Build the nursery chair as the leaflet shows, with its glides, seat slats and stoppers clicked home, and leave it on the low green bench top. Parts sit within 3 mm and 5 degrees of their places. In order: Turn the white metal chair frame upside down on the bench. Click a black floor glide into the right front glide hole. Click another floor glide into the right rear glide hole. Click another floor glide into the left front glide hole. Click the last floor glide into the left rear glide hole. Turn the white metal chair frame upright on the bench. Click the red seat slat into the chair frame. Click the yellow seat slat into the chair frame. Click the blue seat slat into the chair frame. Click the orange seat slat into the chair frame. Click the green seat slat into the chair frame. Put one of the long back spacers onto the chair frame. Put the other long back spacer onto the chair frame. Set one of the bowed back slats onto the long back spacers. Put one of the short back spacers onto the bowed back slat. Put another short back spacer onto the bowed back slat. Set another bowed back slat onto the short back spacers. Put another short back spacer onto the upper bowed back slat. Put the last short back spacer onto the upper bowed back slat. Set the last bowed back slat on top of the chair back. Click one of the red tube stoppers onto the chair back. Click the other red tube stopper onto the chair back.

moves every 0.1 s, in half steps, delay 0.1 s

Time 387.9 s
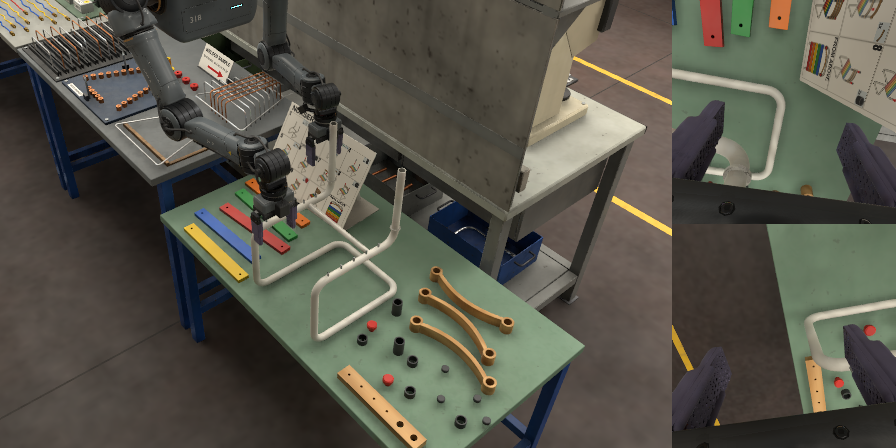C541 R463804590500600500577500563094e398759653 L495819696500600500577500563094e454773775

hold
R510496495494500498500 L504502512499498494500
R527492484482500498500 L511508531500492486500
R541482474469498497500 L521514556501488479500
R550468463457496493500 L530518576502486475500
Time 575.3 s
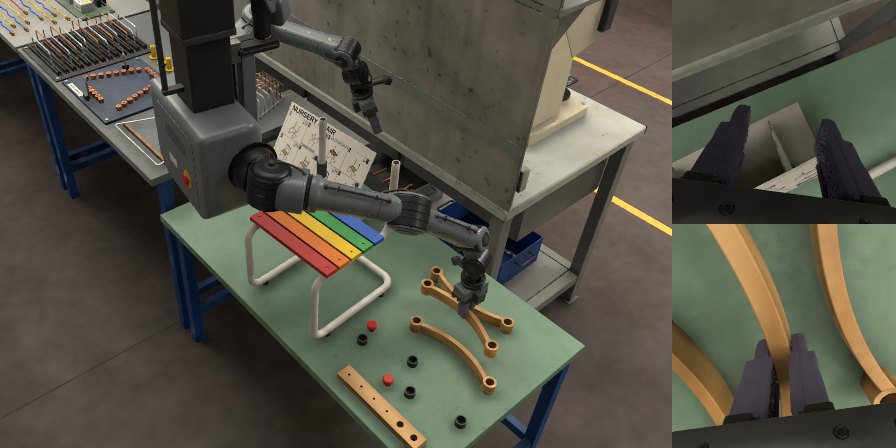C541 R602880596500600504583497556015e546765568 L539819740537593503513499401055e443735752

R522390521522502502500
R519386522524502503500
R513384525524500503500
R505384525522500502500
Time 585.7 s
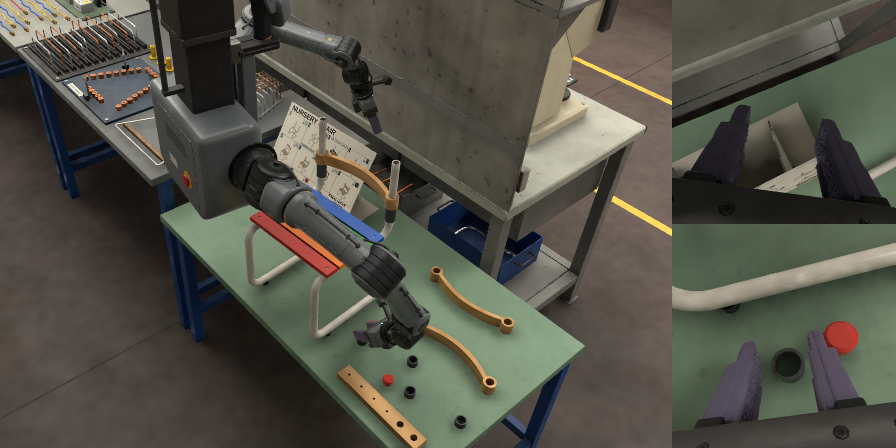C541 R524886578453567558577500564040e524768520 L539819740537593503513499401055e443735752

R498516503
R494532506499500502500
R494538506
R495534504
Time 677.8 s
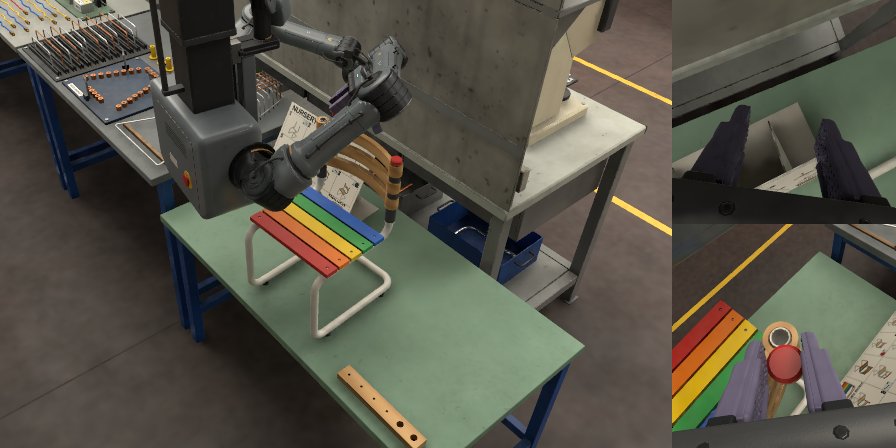C541 R497762677429571498498500600030e527701592 L539819740537593503513499401055e443735752

R458504492
R474504495
R491506499
R500510500
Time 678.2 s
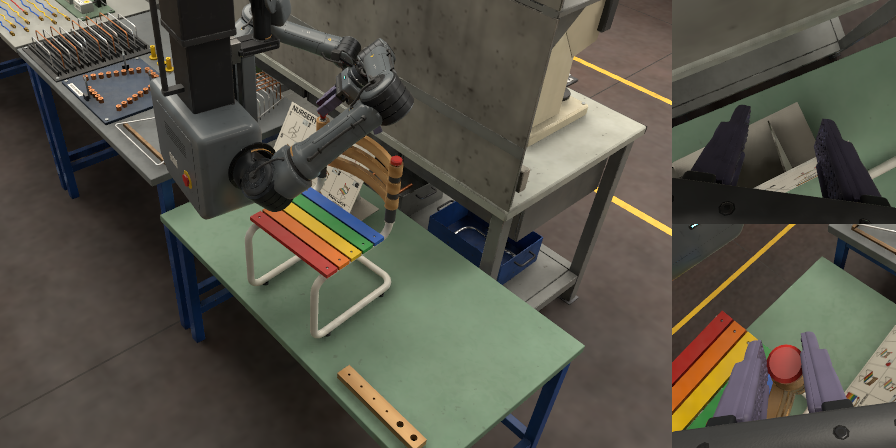C541 R491764676429571499498499600030e528702590 L539819740537593503513499401055e443735752

R502516501
R500520500
R500522500
R500520500
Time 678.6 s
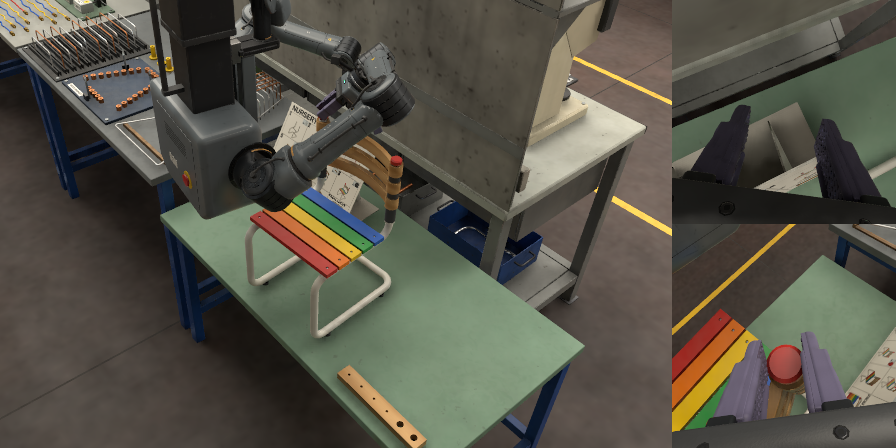C541 R491768676429570499498500600030e529703591 L539819740537593503513499401055e443735752

R502516501
R502512501
hold
hold
R502504501
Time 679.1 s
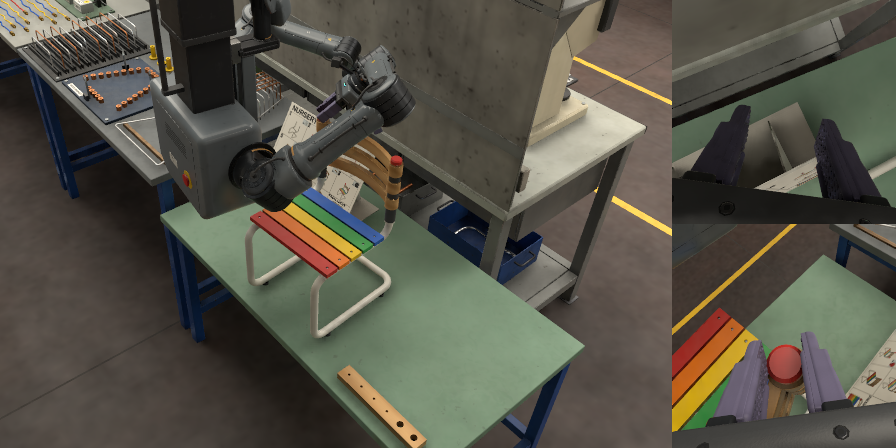C541 R491768676428570498497500600030e529704592 L539820740537593503513499401055e443735752

R502496501
hold
hold
R501496503500500500515
hold
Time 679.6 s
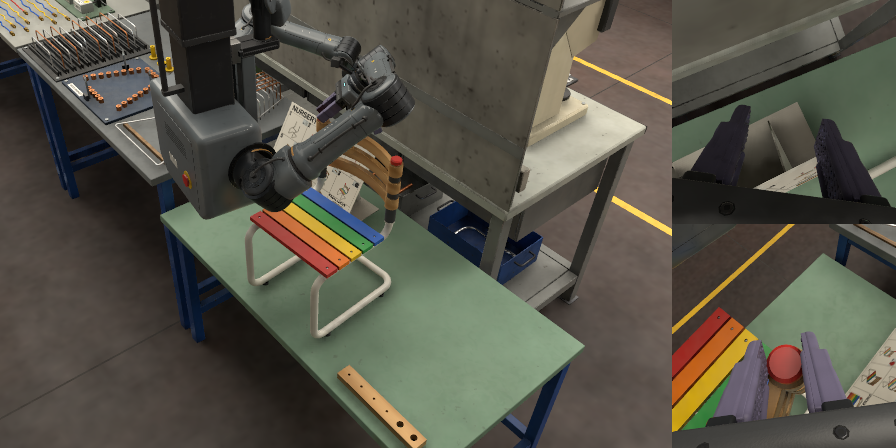C541 R491768676429570498497500600030e529704592 L539819740537593503513499401055e443735752

hold
hold
hold
R501500498
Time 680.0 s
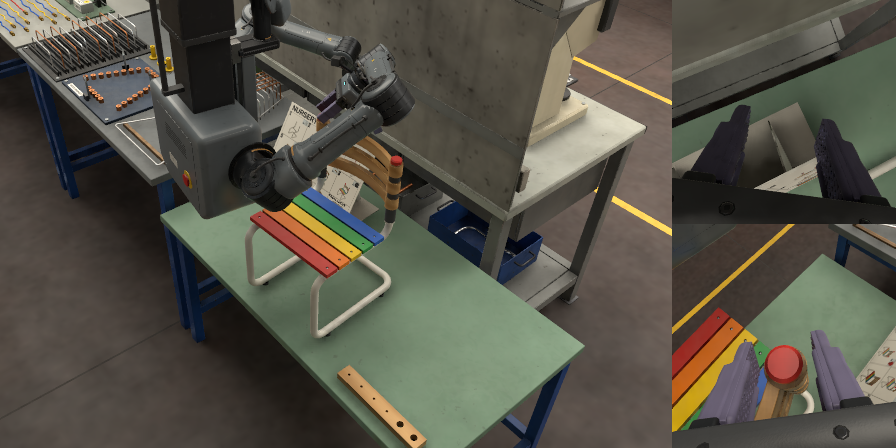C541 R491768676429570498498500600045e529703592 L539819740537593503513499401055e443735752

hold
hold
hold
R513484501
R529466500502500501515
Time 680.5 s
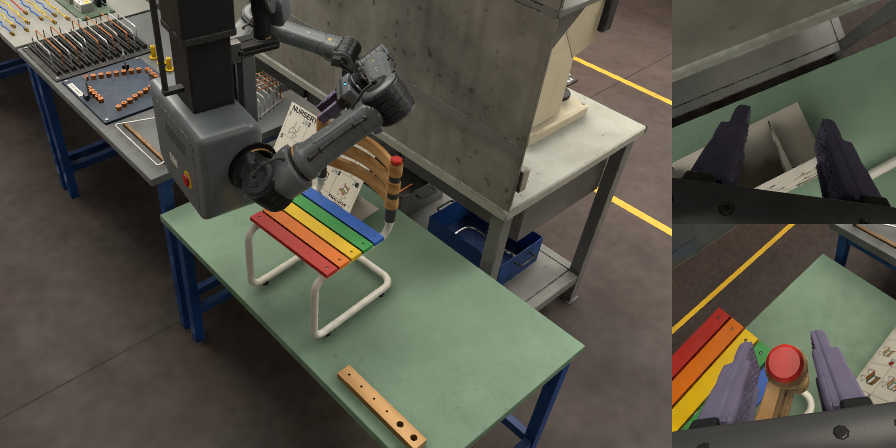C541 R492767676429570498497500600045e528703591 L539819740537593503513499401055e443735752

R539450494504496500500
R544438488510492499500
R537426479521486501500
R530424472527482503500
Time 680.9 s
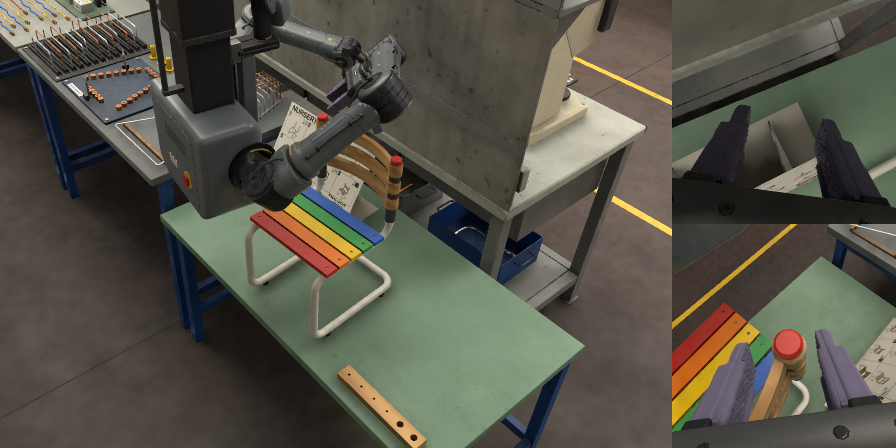C541 R500755674429570500493493600060e526698586 L539819740537593503513499401055e443735752

R521440475522482502500
R514458483515488503500
R505478492509494501500
hold
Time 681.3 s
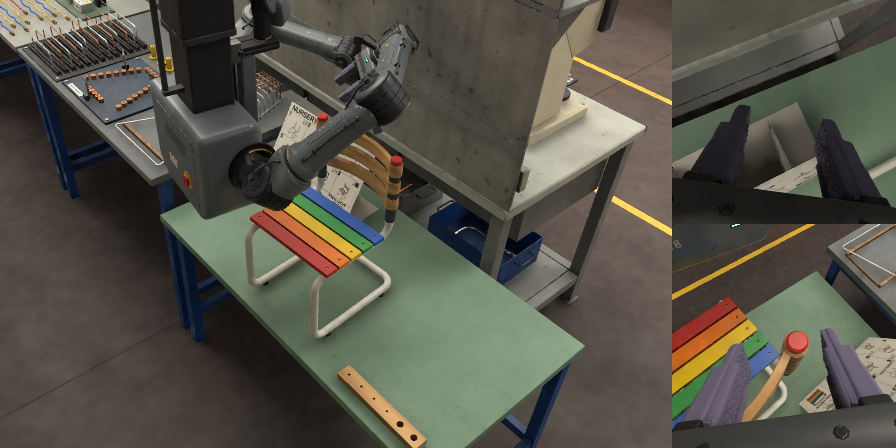C541 R505743670428569503483478596060e524696581 L539819740537593503513499401055e443735752

hold
hold
hold
hold
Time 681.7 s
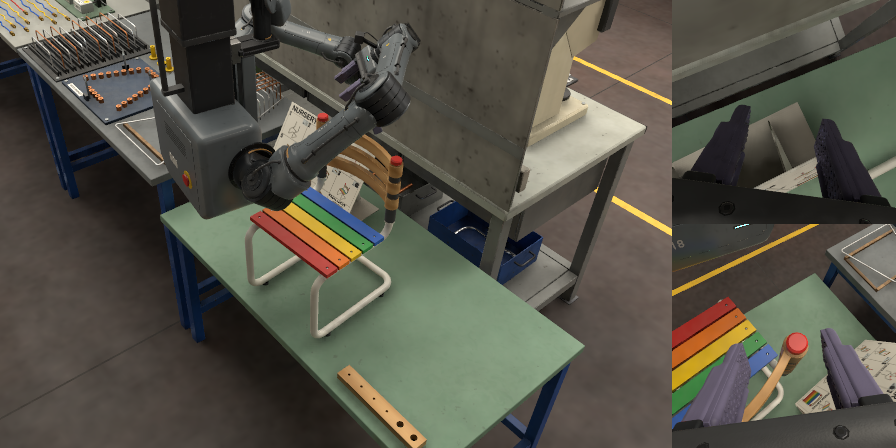C541 R504743670428569503482478596060e524696581 L539819740537593503513499401055e443735752

hold
hold
hold
hold
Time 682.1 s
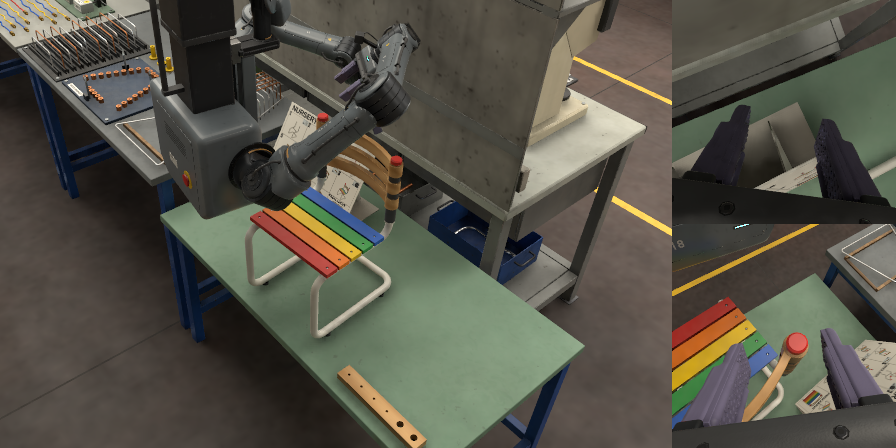C541 R504743670428569503482478596060e524696581 L539819740537593503513499401055e443735752

done
